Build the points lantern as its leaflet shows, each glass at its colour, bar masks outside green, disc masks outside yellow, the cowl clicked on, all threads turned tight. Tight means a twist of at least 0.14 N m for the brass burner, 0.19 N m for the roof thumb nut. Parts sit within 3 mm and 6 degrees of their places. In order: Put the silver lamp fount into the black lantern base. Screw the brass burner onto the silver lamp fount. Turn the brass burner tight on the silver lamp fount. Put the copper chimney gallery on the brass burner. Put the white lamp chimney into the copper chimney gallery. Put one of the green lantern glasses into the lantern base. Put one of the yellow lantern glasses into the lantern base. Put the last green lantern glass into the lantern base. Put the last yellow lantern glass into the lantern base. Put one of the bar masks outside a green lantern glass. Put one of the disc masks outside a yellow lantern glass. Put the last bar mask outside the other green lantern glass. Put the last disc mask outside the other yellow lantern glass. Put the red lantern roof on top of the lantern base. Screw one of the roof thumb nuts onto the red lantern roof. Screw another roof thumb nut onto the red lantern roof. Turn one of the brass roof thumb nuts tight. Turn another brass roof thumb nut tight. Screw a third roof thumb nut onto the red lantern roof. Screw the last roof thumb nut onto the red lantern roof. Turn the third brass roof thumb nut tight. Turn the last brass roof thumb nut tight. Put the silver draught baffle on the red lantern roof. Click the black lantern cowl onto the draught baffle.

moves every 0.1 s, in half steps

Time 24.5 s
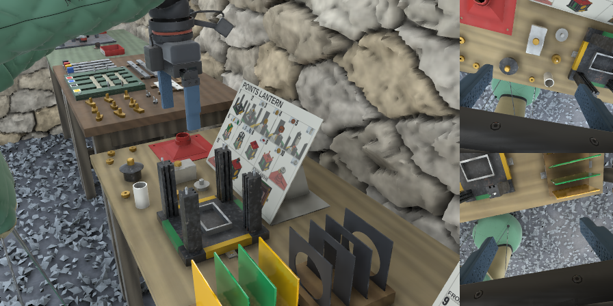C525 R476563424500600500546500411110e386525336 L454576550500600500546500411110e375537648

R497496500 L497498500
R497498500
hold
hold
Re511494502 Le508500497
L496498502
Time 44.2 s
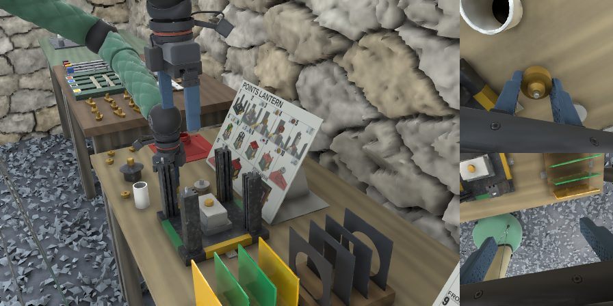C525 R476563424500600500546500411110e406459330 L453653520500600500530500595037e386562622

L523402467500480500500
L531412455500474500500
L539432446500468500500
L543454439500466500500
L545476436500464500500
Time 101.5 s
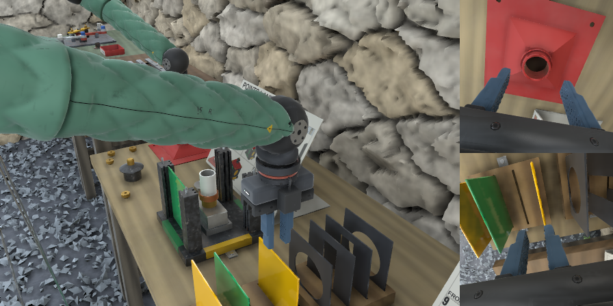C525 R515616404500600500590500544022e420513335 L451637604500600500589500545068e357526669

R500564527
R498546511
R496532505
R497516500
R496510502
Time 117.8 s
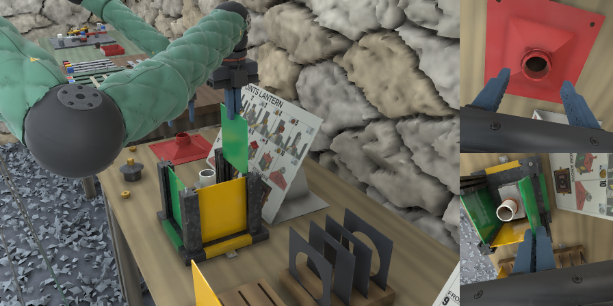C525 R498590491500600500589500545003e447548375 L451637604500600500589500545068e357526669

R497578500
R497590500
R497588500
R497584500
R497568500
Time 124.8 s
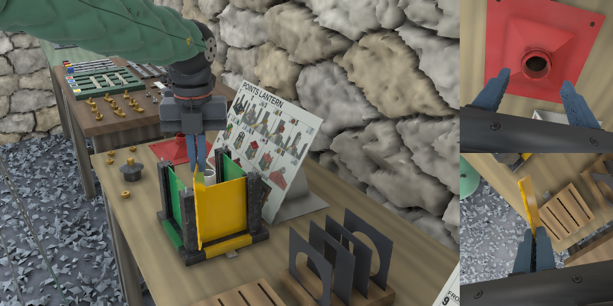C525 R481587428500600500600500495003e414484330 L451637604500600500589500545068e357526669

R483434592500538500500
R485438593500540500500
R488448593500540500500
R488460593503538500500
R485470593503538500500
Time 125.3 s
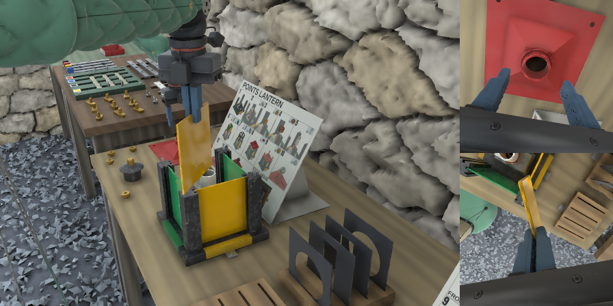C525 R479575450500600500593500463003e423507337 L451637604500600500589500545068e357526669

R485476590500538500500e557612566
R483484592500538500500e559610578
R485494593500538500500e558604585
R485500593500538500500
R485502593500540500500
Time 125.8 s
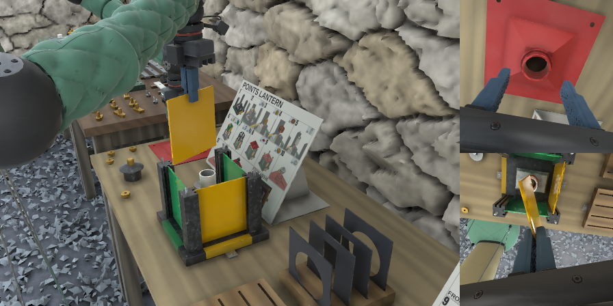C525 R475573477500600499571500430003e437533355 L451637604500600500589500545068e357526669

R485502590500538500500
R485506590501538498500e550550589
R486518586501536498500e545538582
R488530575501532498500
R489540549500520500500
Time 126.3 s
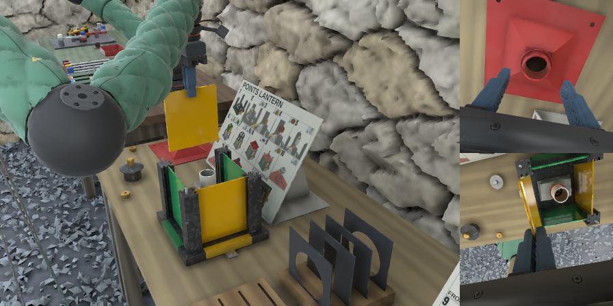C525 R473579499500600500546500411003e447547376 L451637604500600500589500545068e357526669

R493538517500508500500
R496524502
hold
hold
hold
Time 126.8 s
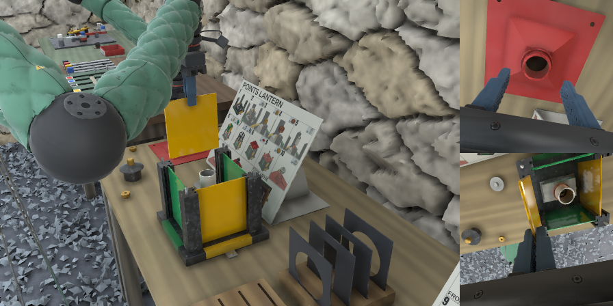C525 R472583499500600500544500410003e447551378 L451637604500600500589500545068e357526669

hold
hold
R497502500
R497508500
R497510500
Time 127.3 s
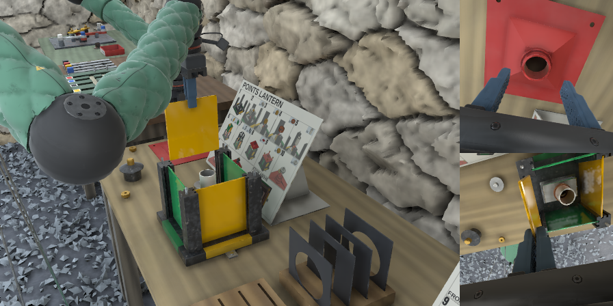C525 R473585499500600500544500410003e446551378 L451637604500600500589500545068e357526669

R497508500
R497508500
R496506502
hold
hold
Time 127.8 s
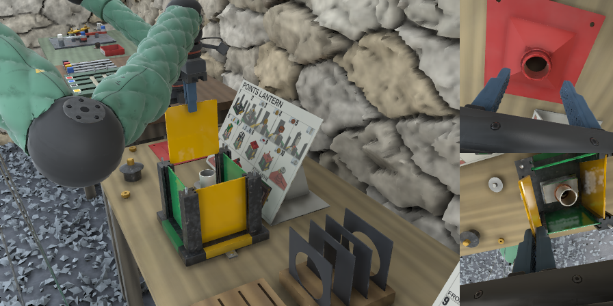C525 R472587500500600500544500410003e446552378 L451637604500600500589500545068e357526669

hold
R497514500
R497536500
R496562499
R497578500
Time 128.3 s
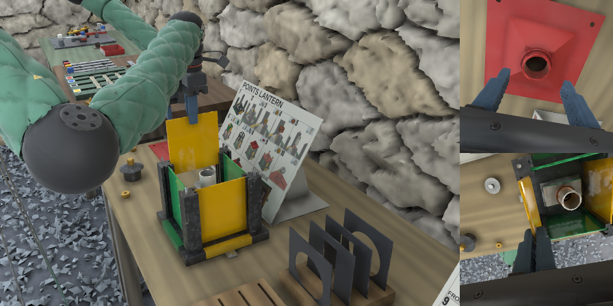C525 R472598499500600500544500410003e444554377 L451637604500600500589500545068e357526669

R497590500
R497590500
R497582500
R497568500
R497546500
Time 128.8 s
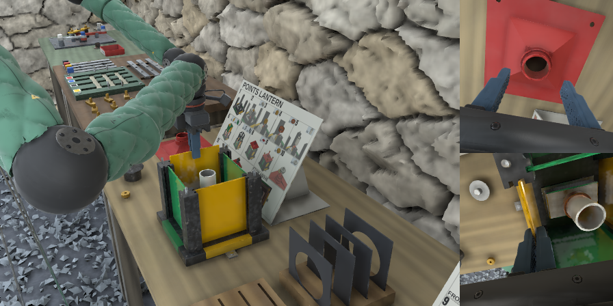C525 R473620499500600500544500410003e439562377 L451637604500600500589500545068e357526669

R497526500
R497514500
R497510500500500500519
R497504500
R497500500
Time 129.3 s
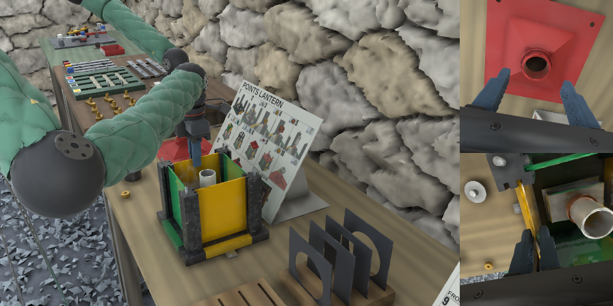C525 R472624499500600500544500410020e438563378 L451637604500600500589500545068e357526669

hold
R497494500
R497476500
R501456496500498500500
R513436482500490500500e519466493
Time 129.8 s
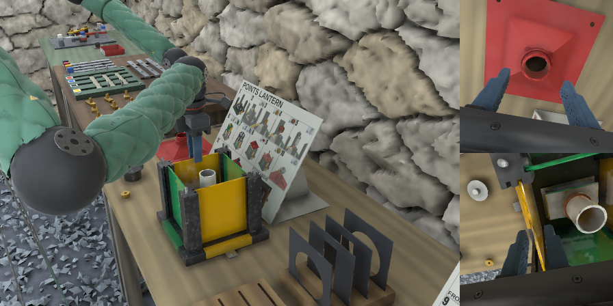C525 R473618498500600500546500411022e438562377 L451637604500600500589500545068e357526669

R526426464500480500500
R540444445500472500500
R551472433500466500500
R556490427500462500500
R557492425500462500500
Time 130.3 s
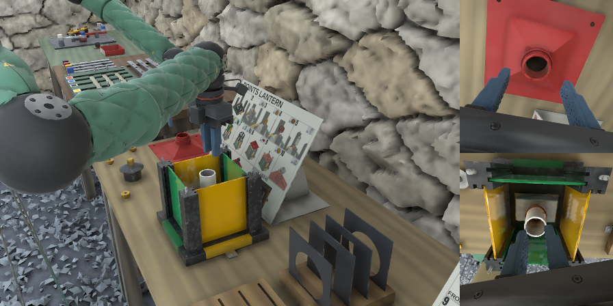C525 R486609482500600500569500428022e439547366 L451637604500600500589500545068e357526669

R556492424498462499500
R557492425498462499500
R557492425500462500500
R556492427500462500500
R556492424500460500500
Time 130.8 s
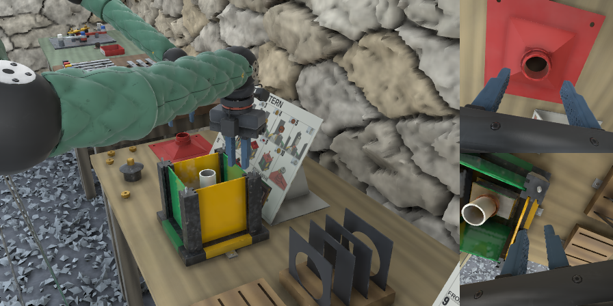C525 R501608462499600500590501456022e436535356 L451637604500600500589500545068e357526669

R556492424500460500500
R557492425501462498500
R555494428500462497500
R556494424498462499500
R555492425500462500500
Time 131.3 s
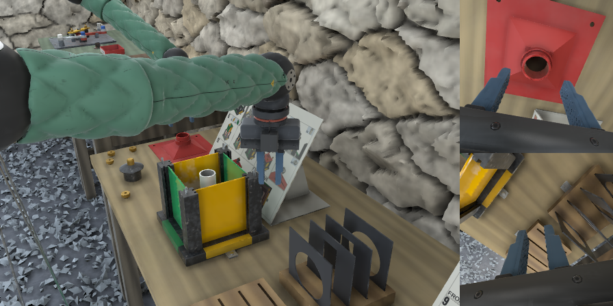C525 R517607442499600500600501490022e434526350 L451637604500600500589500545068e357526669

R557492425500462500500
R556492427498462499500
R555492425498462499500
R556492424498460499500
R555492425501462498500e512500511
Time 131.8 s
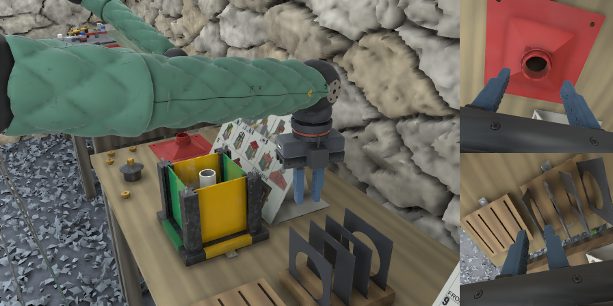C525 R533606422499600500597501526022e433522348 L451637604500600500589500545068e357526669

R553492430501464498500e515502513
R543492442498470499500
R529494461498478499500
R513494479
hold
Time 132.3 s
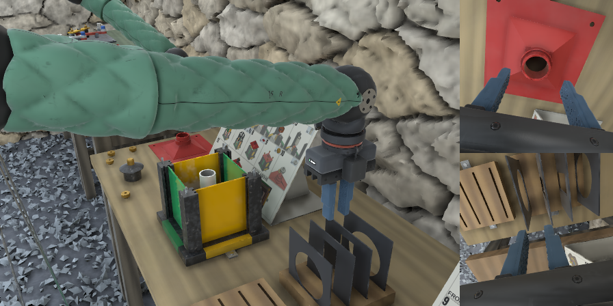C525 R541605411500600500590500544022e434521348 L451637604500600500589500545068e357526669

hold
R497496500
R499498502
R499508507
R498522517500498500500
R499542531
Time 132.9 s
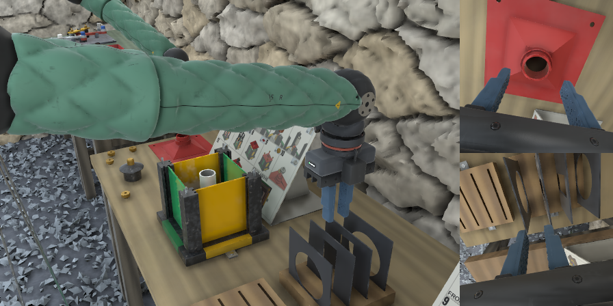C525 R542608412500600500590500545022e435523349 L451637604500600500589500545068e357526669

R501556541
R501562541
R501558535
R499544523
R498530509
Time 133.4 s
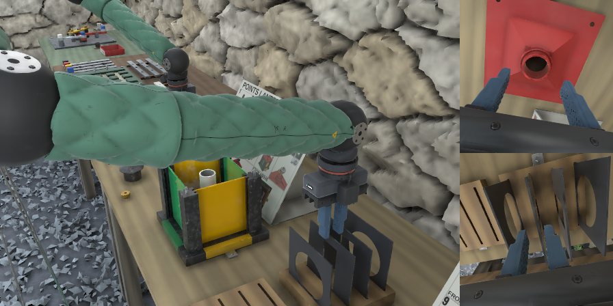C525 R543624421499600500589501545022e438533356 L451637604500600500589500545068e357526669

R497516500
R496506499
hold
hold
R499496502500500500478
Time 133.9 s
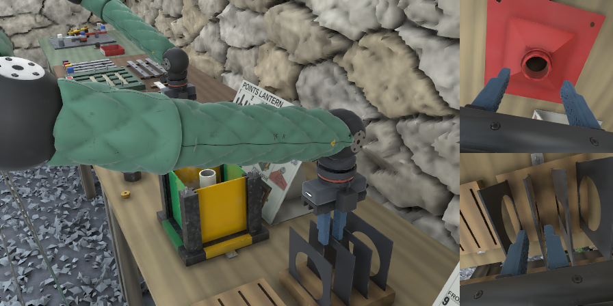C525 R543627421500600500589500545022e438534357 L451637604500600500589500545068e357526669

hold
hold
hold
R496486499
R496468499
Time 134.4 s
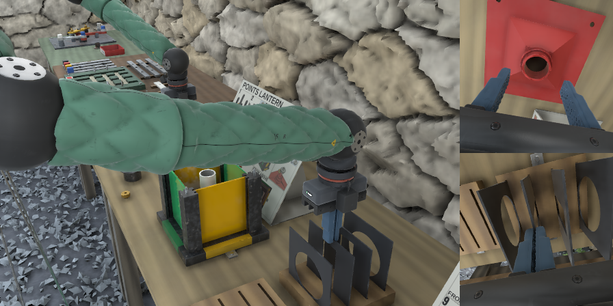C525 R543626421499600500589500545002e438534357 L451637604500600500589500545068e357526669

R496440502
R495412506
R489400519
R476402537
R464410556
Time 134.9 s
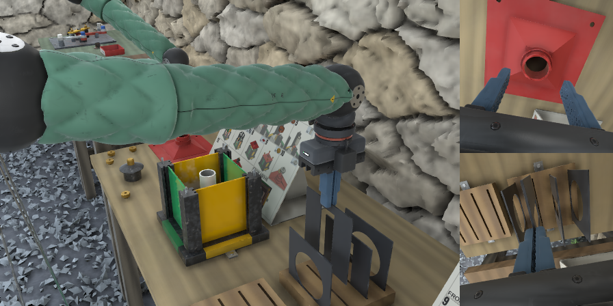C525 R540606425500600500589500545002e438526353 L451637604500600500589500545068e356526669

R460418564
R459424565e517494514
R458424567
R456422568
R456424568
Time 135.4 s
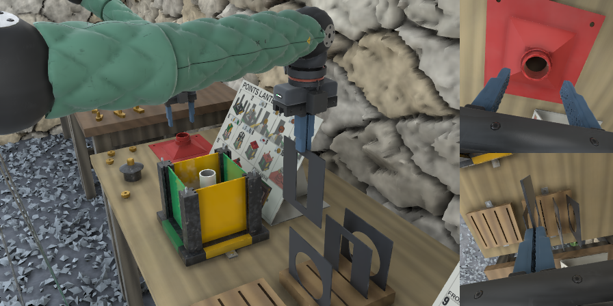C525 R530586442500600500589500545002e439522353 L451637604500600500589500545068e357526669

R456424568
R457426571
R453438575
R448456584
R444476589
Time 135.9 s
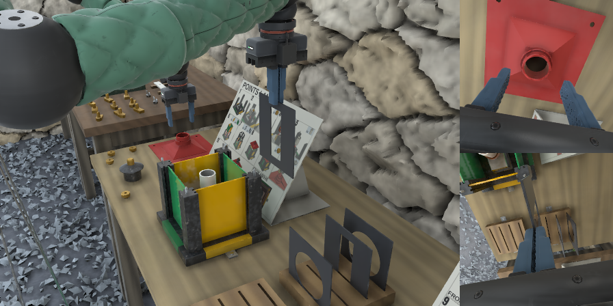C525 R518570462500600500589500545002e444524359 L451637604500600500589500545068e357526669

R442488590
R442494590e537534561
R441496595e537536564
R445510587
R454536571
